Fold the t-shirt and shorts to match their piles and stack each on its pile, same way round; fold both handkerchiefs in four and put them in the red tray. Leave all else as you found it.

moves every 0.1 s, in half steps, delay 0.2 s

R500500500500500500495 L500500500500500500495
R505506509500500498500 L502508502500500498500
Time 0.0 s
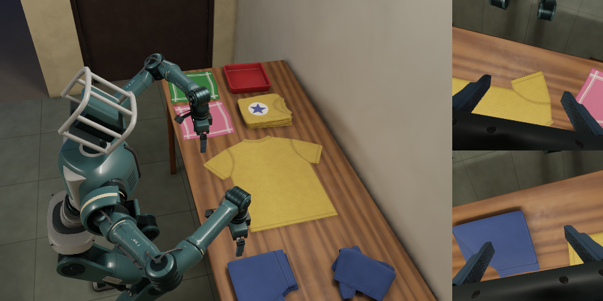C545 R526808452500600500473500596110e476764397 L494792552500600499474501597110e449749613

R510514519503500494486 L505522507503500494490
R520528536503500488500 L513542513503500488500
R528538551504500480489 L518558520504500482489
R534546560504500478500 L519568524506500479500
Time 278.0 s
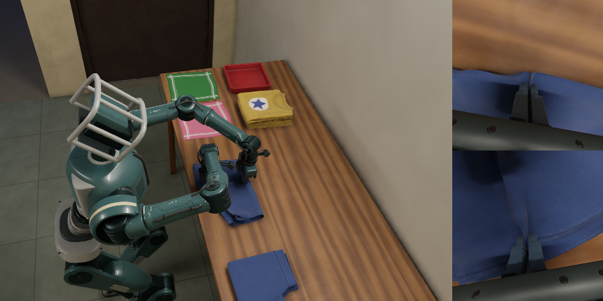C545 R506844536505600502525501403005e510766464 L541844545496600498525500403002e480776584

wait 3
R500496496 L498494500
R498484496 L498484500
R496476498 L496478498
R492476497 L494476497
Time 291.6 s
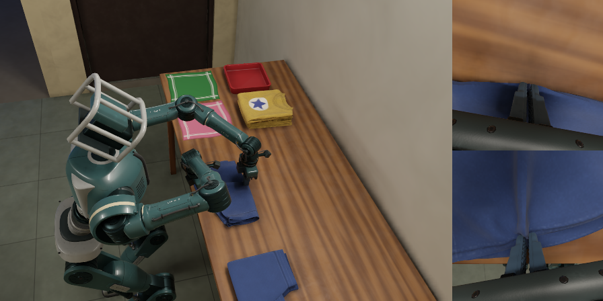C545 R498844532519598510545500411006e510761461 L543844543498600499525500403005e480775583

R500484500 L500482500
R498474500500502500490e494480497 L500474500
R498468500 L500468500
R498466500 L500464500
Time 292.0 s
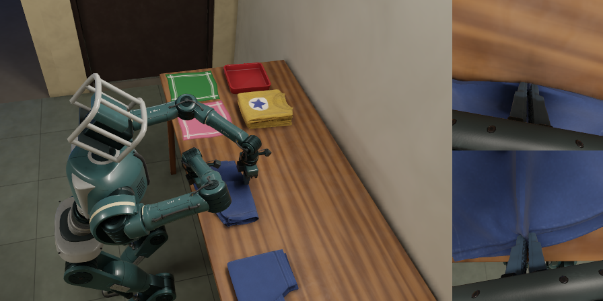C545 R498841532519598510544500410005e509759461 L543840543498600499525500403005e480774583

R500462500 L500462500
R500460500 L500462500
R500460500500502500500 L500460500
R500460500 L500460500500498500500
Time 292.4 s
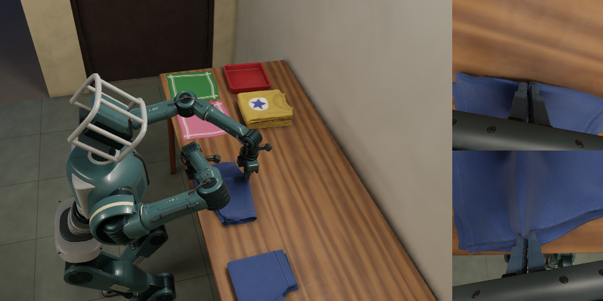C545 R498834532519598509544500410004e508756459 L543834543498600499525500403005e479771583

R500458500500500502500 L500458500
R500456500500496502500 L500456502500496500500
R502454498500494500500 L500454502500494500500
R502454496498494500500 L502454504500492500500
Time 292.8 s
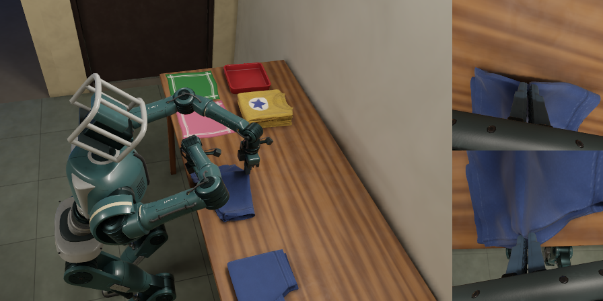C545 R498825532518598509544500410004e507752457 L543825544498600499526500403005e479767583

R504452496500496500500 L502452504500492500500
R505452494500496500500 L502452504500492500500
R505452492500494500500 L501452506502492500500
R507454493500494500500 L503454506502492500500
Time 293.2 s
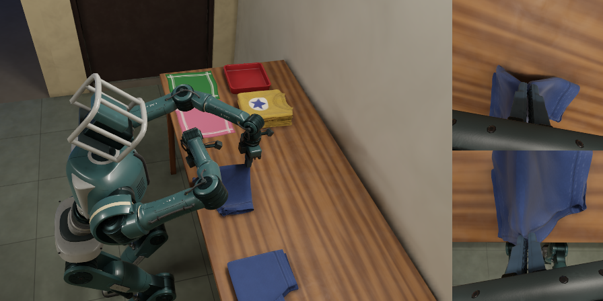C545 R499815531518598510547500412004e506749455 L543815544498600499531500405005e478762582

R509456491500494500500 L503456506500492500500
R509458491500492500500 L503460506500490500500
R509462489498488500500e492484483 L503462508498488500500
R516464486496480500500 L503462508498480498500
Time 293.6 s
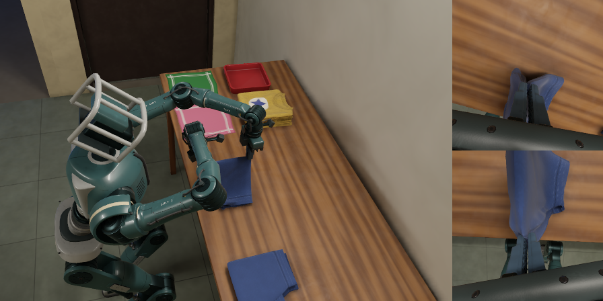C545 R501804529518598511552500415004e504745450 L543804546498600499538500407005e477757580

R522462482496472498500 L505462513496470496500
R529464477496470498500 L506464515496466496500
R535464474496468496500 L506464517496466496500
R542466470496468496500 L506466517496466498500
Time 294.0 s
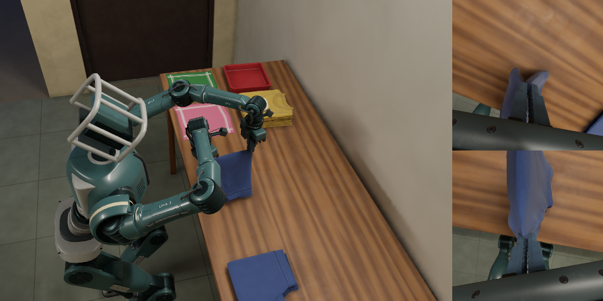C545 R504797526517598512564498423004e504744447 L544797548501600497552497415005e476755580

R544468469496468496500 L506468519496466498500
R548470469494468497500 L506472517496468496500
R548474469494468497500 L504474515496468496500
R547478471496468496500 L505478511494466495500
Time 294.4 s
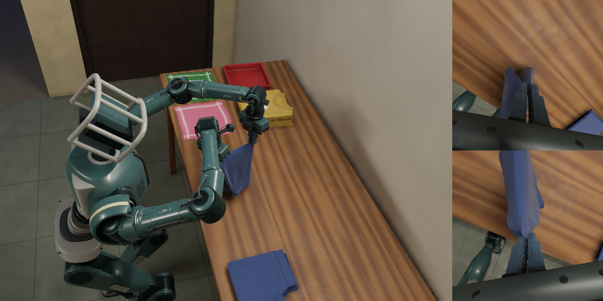C545 R513791520518598513580494440004e504745439 L546790551504600495571494430005e475752580

R549482473496468496500 L505482507496466496500
R549486479496468496500 L504488504497466494500
R546490481497466494500 L502492502499466494500
R548492483499466492500 L502492502499466492500
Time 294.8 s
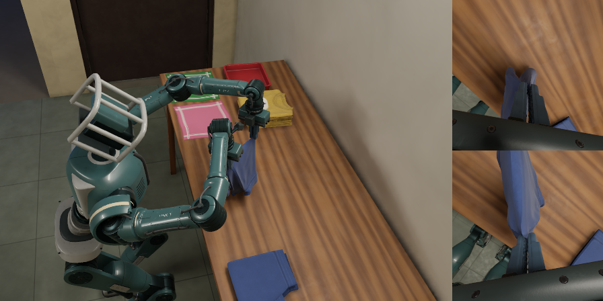C545 R524786514517597514591490460004e504747434 L547786553509599493586489450005e473750582

R550492485499466492500 L504490498499468492500
R552492488499466492500 L504492498499468492500
R554492488499468492500 L502494498499468494500
R554492488501468492500 L502494498499468494500
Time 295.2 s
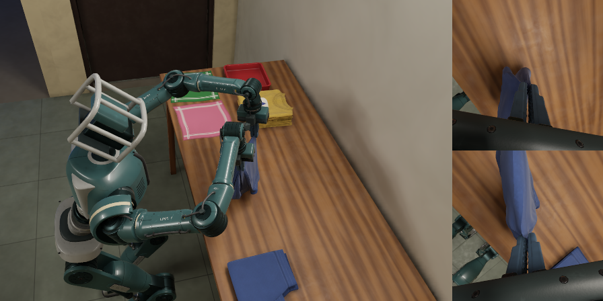C545 R534785510518597517597484484004e505750432 L547784553516599495595484472005e471747584

R551494490499468492500 L502494498499468492500
R549496491499470492500 L504494496499470492500
R547496495499472494500 L502496496499472494500
R545496495499476494500 L503496494500476496500
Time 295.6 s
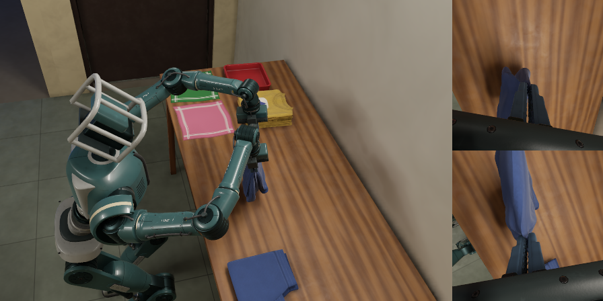C545 R545783508519596521597479507004e507753431 L548783553522598499598478496005e469745585

R541498496499478494500 L503498494500478496500e495486491
R537498496501480494500 L503498494499480494500
R530498497500482496500 L502498496498482496500
R524498499500486496500 L502498498500486496500
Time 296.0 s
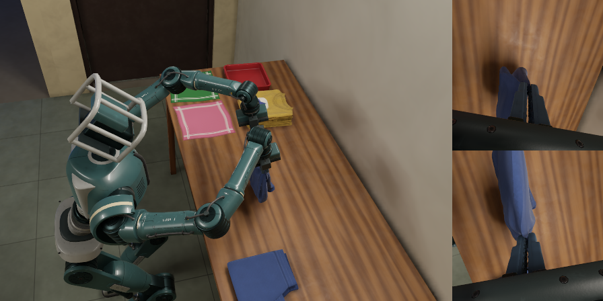C545 R555783507519595525593474525004e508755434 L549782552525597503596474515005e468743584

R520500498498488498500 L502498496500490498500
R514498498498492498500 L500498496500492498500
R508498499500496498500
R504498500500498498500 L500500500500498500500
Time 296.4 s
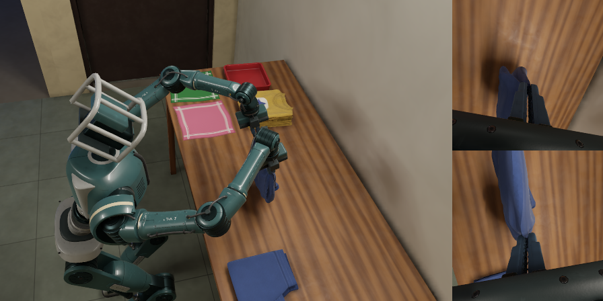C545 R560783506519595526591473533004e508756435 L549782551527596505594473522005e468742584

hold
hold
hold
hold
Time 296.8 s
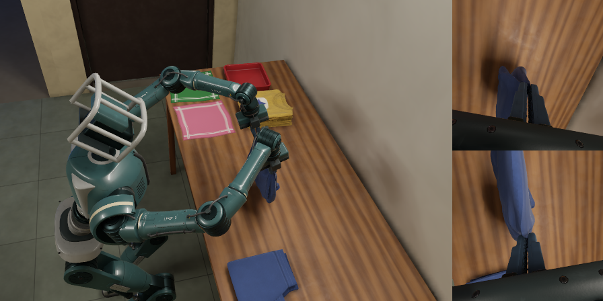C545 R561783506519595526590472534004e509756436 L549782551527596505593473524005e468742583

hold
hold
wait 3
B500498500
B499494500
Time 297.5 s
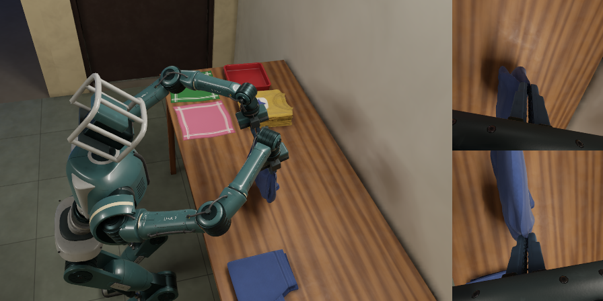C545 R560782507519595526590472534004e509756436 L549782551527596505593473524005e468742583

B499490500
B498487500
B498483500
B497480500
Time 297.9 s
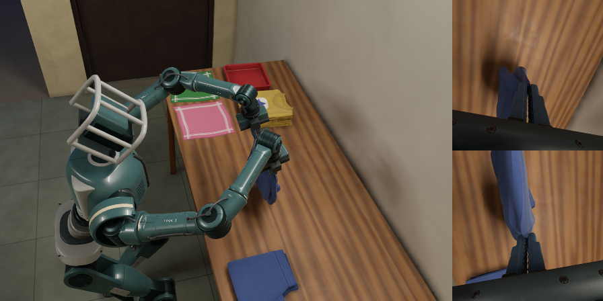C545 R561782504519595526590472534004e509756434 L549782548527596505593473524005e469742581

R500500498 B497477500
B497475500
B497472500
B496469500
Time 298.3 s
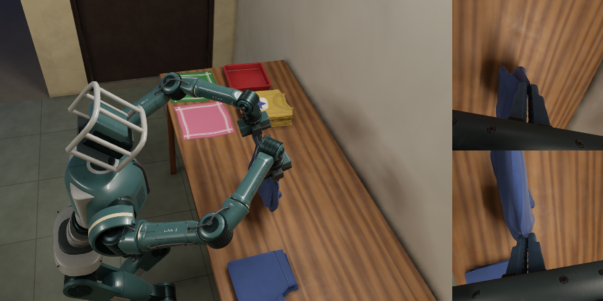C545 R562782495519595526590472534004e510756425 L551782539527596505593473524005e469742573

B496467500
B496465500
B496464500
B495462500
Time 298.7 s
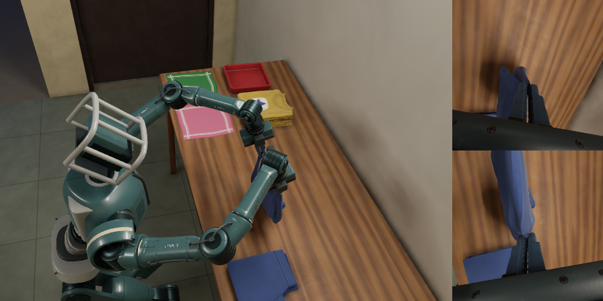C545 R564782482519595526590472534004e512756413 L552782526527596505593473524005e471742560

B495461500
B495460500
B495460500
B495460500
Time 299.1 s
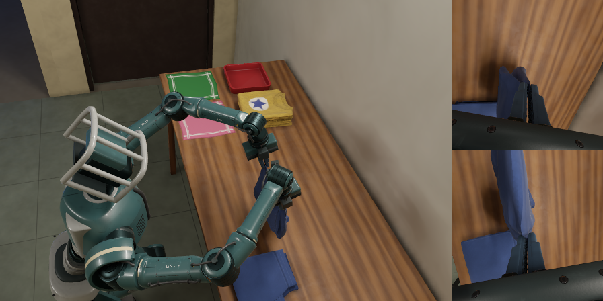C545 R566782466519595526590472534004e514756397 L555782510527596505593473524005e473742544

B495461500
B495461500
B495461500
B496462500
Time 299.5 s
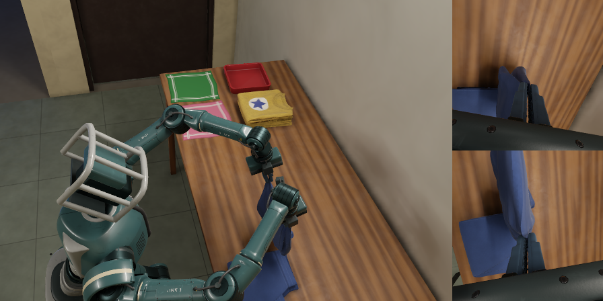C545 R568783449519595526590472534004e516756380 L557782493527596505593473524005e476742527

B496464500
B496466500
B496468500
B496470500
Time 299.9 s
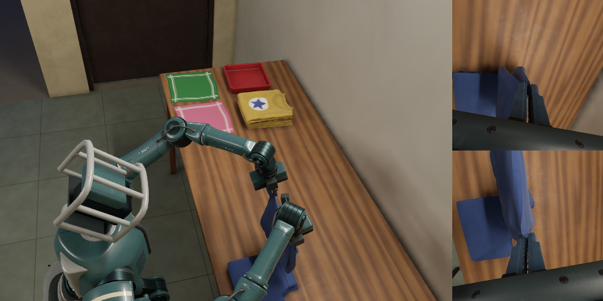C545 R571783433519595526590472534004e518756364 L559782477527596505593473524005e478742511

B496473500
B497476500
B498479500
B498482500
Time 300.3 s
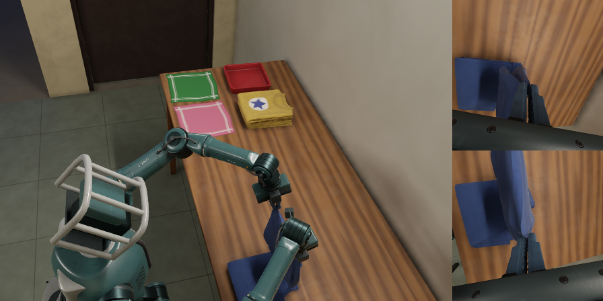C545 R572783421519595526590472534004e520756351 L561782465527596505593473524005e480742499

B498485500
B498488500
B499492500
B500496500
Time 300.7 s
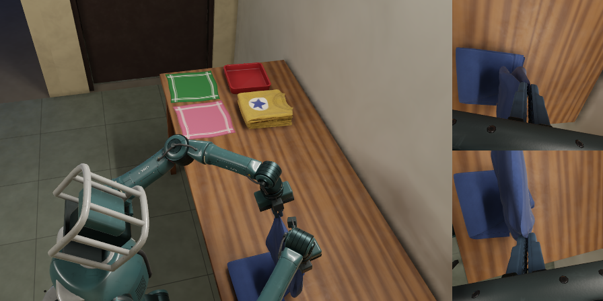C545 R573783413519595526590472534004e521756343 L562782458527596505593473524005e481742491

hold
hold
hold
hold
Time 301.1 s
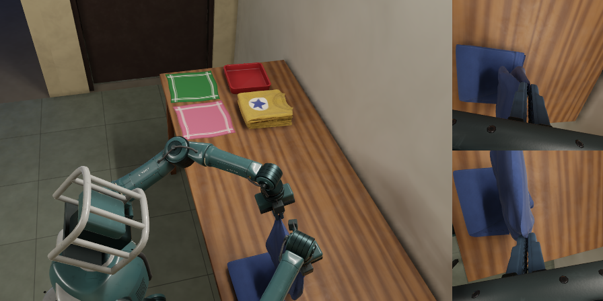C545 R573783412519595526590472534004e521756341 L562782456527596505593473524005e481742488

L500500500
hold
hold
hold
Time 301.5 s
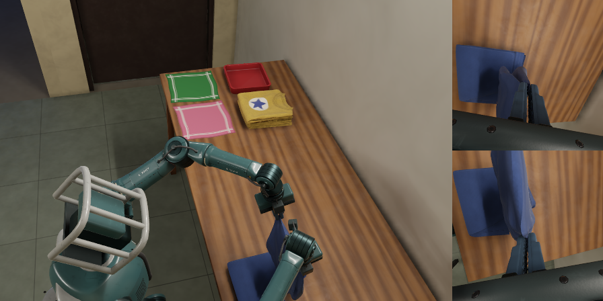C545 R573783412519595526590472534004e521756341 L562782456527596505593473524005e481742489

hold
hold
hold
hold
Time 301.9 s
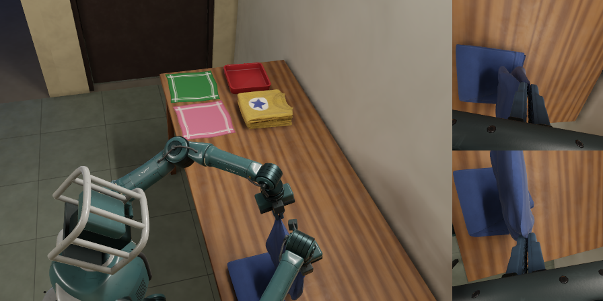C545 R573783412519595526590472534004e521756341 L562782456527596505593473524005e481742488

hold
hold
hold
hold
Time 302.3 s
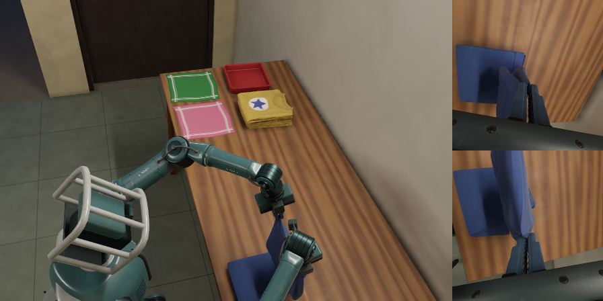C545 R573783412519595526590472534004e521756341 L562782456527596505593473524005e481742488

hold
hold
hold
R502500502500500498500 L502500502500500498500
R506502503501500494500 L504500504502500496500
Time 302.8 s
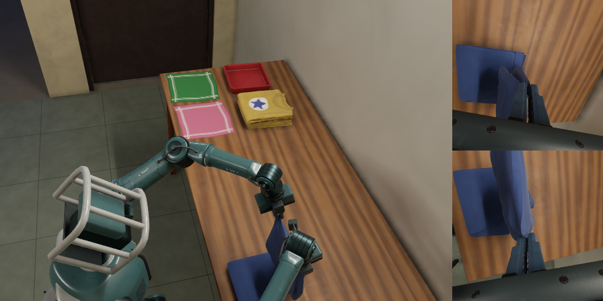C545 R573783412519595526590472534004e521756341 L562782456527596505593473524005e481742488

R511504507503498488500 L507504507503502492500
R515506508506498485500 L511506507506502487500
R517510510506498481500 L513510510508502485500
R519514510506498479500 L513512510508502483500
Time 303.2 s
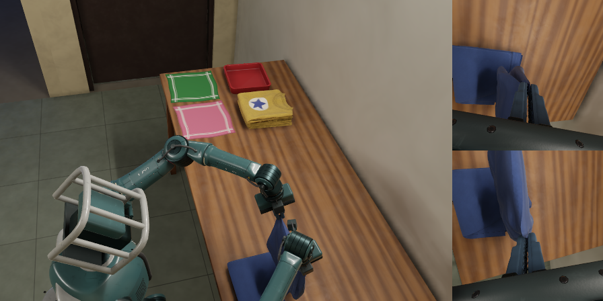C545 R575783413526592528588465534004e521757340 L564783457532594507592467522005e480742490

R517518510507498475500 L511516509508504481500
R515522508507498475500 L509520509508504481500
R511522507507498477500 L507522507508504481500
R510524503506498479500 L506524505508504483500
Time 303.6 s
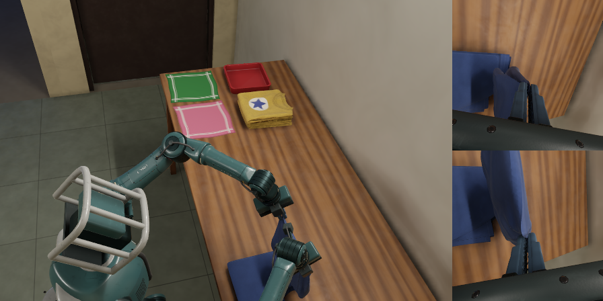C545 R579787415541585533580449533004e522760335 L566787459545589512587454518005e478741494

R504530502506498483500 L502530502508504485500
R500538500506500487500 L498536500507504489500
R498544500505500489500 L496544500507504491500
R498546500505500489500 L494546499507504491500
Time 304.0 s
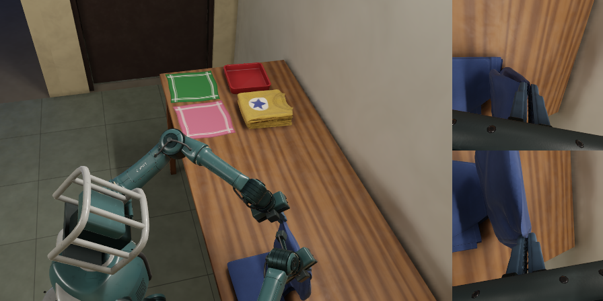C545 R580792416550578537573439531004e521763330 L567792460554583515582444513005e476741497

R496544498505500489500 L492546499507504489500
R494544497503500490500 L490542497507504491500
R488540497503500494500 L484540496e500500502
R483538494 L479538494
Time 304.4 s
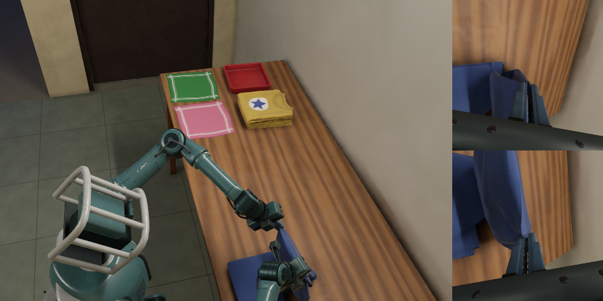C545 R579803416557572540567432529004e521769325 L565803460561577517578437507005e476743499

R475536489500500498500 L473534491
R469536489500500498500 L469536490500500502500
R465534486500502498500 L463534488e501514512
R461534486 L461534486500500504500e502522516
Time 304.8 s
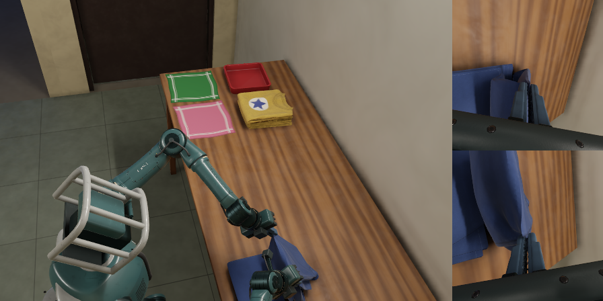C545 R575810415558571540566430528004e520772322 L561809458561577518577437506005e476743500

R462532484 L461532486e504526517
R461534486502500498500 L461532486e509548525
R463532486 L461532486500500502500e512578538
R465532488500500500500 L465532488e512592540
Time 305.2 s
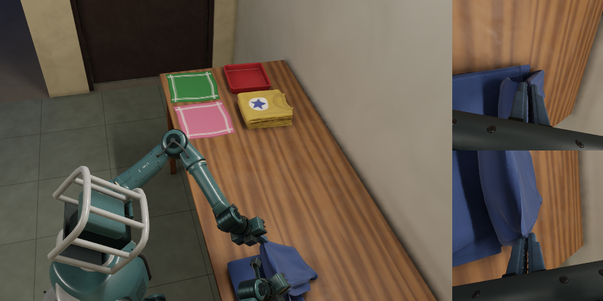C545 R566817411558571540566430527004e519775317 L552817455560578517579439506005e477747503

R467532488 L467532490e511594531
R467532486 L469532490e507592523
R467532486 L469532489e504584517
R469532489 L467532488e503574506
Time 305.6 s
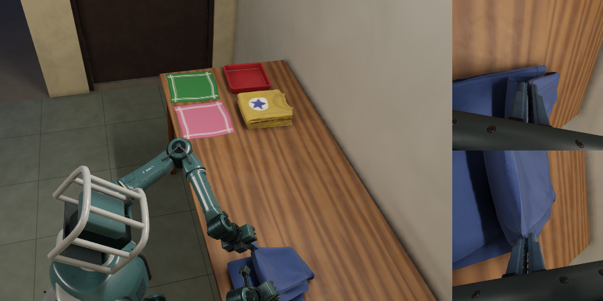C545 R559824409559570541566430527004e517779314 L545823453559579517579439507005e479765510

R469530489500500502500 L467530490e501568506
R469530489e495508489 L469528490e498568504
R471524489 L471524489e498560498
R473522489 L471522489e496552500
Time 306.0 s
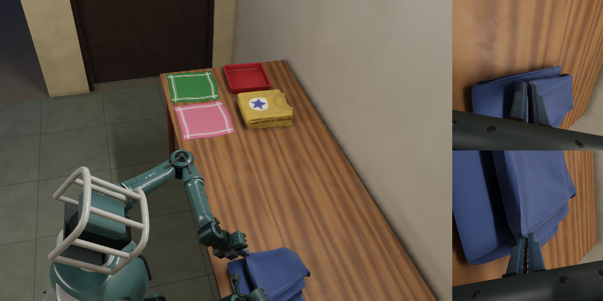C545 R552830406558571541567430527004e515782311 L538830450559579517579439507005e480782512

R475520489 L475518491e496542498
R477514491 L479514492e496538498
R481510492 L481512492e499528494
R483510492 L483510494e498522496
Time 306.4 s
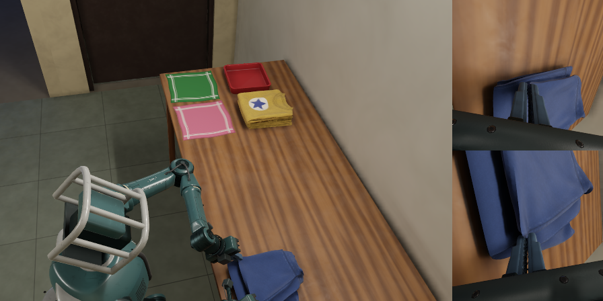C545 R546834404558571541566430527004e514784309 L532834448559579517579439507005e479793512

R487508494498502502500 L487506494e498518496
R489510495 L490506497e498514496
R491510495 L494504497e500506496
L494504499e500504496
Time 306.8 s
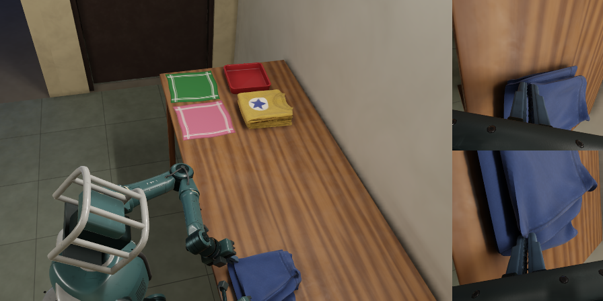C545 R544835403559570540566430526004e513785307 L529835447559579517579439507005e478798511

R494508497 L496504500
hold
hold
hold
R494504497498498504500 L498500500
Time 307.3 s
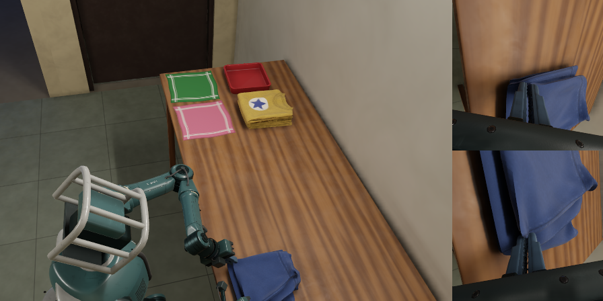C545 R543835403559570540566429526004e513785307 L529835447560579517579439507005e478799511

R494500497 L496496500
R496496500 L494492499502498502500
R496494500500498502500 L494492501
R496496500500496500500 L494494501502498500500e500508498
R496498502500496500500 L490496501e498514496
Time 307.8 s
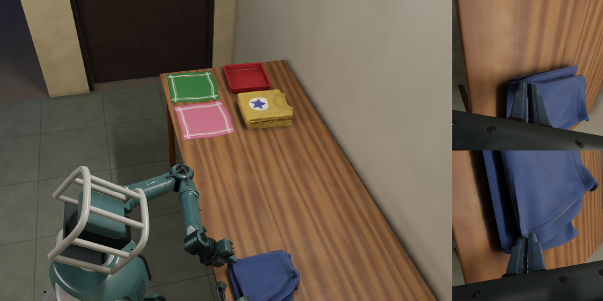C545 R542835403558571540567430527004e513784307 L528835446559579517579439507005e479799511

R496500502500496500500 L488500499502498500500e501514494
R494500501500496500500 L488500499e501514494
R494500499500496500500 L490500499502498500500e501514494
L492500499e500510496
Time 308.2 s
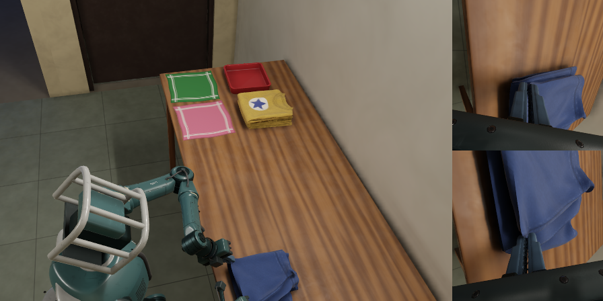C545 R541834403556571542566431529004e512784306 L526834447559579519579439507005e479801510

R498500500 L494500499e500504496
hold
hold
hold
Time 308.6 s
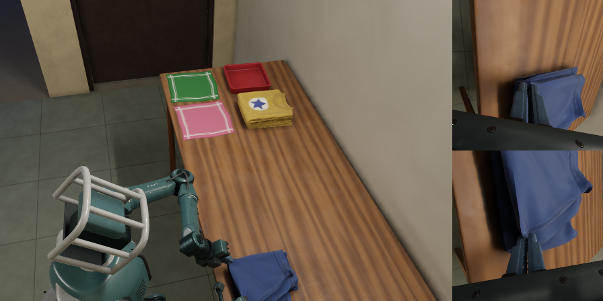C545 R540834403556571543565431530004e512784306 L524834446559579520579439507005e479803509

R500498500500500500514 L500500500500500502513
R498496500 L498498500
R492496497 L492496499
R487498494498500502500 L484496498e498510496
